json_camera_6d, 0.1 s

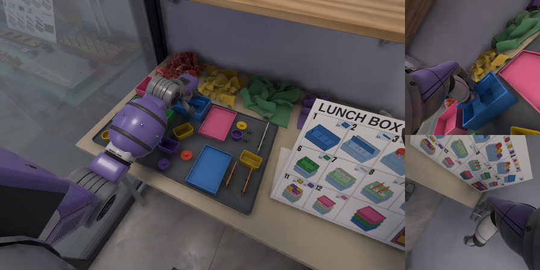R 327 174 225, -9 100 -4, 68 9 73, 46, tips 15 16 124, 21 78 125, 4 78 125, -12 79 122. L -47 -137 708, -5 27 96, -48 84 -26, 0, tips 16 -40 124, 24 -53 125, 7 -52 125, -10 -43 56. Base. Head 24 54. Camera 566, 0 -59 -81
{"right": {"position": [0.327, 0.174, 0.225], "rotation": [-0.727, -0.039, 0.686, 0.681, 0.088, 0.727], "gripper": 0.046, "thumb": [0.015, 0.016, 0.124], "index": [0.021, 0.078, 0.125], "middle": [0.004, 0.078, 0.125], "ring": [-0.012, 0.079, 0.122]}, "left": {"position": [-0.047, -0.137, 0.708], "rotation": [0.878, 0.471, -0.084, -0.475, 0.840, -0.261], "gripper": 0.000, "thumb": [0.016, -0.040, 0.124], "index": [0.024, -0.053, 0.125], "middle": [0.007, -0.052, 0.125], "ring": [-0.010, -0.043, 0.056]}, "base": [0.000, 0.000, 0.000], "head": [0.419, 0.943]}

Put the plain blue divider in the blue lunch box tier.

{"right": {"position": [0.327, 0.174, 0.225], "rotation": [-0.727, -0.039, 0.686, 0.681, 0.088, 0.727], "gripper": 0.046, "thumb": [0.015, 0.017, 0.124], "index": [0.021, 0.078, 0.125], "middle": [0.004, 0.078, 0.125], "ring": [-0.012, 0.079, 0.122]}, "left": {"position": [-0.046, -0.134, 0.710], "rotation": [0.878, 0.471, -0.083, -0.476, 0.840, -0.262], "gripper": 0.000, "thumb": [0.017, -0.055, 0.118], "index": [0.022, -0.047, 0.122], "middle": [0.006, -0.043, 0.121], "ring": [-0.010, -0.042, 0.056]}, "base": [0.000, 0.000, 0.000], "head": [0.419, 0.942]}
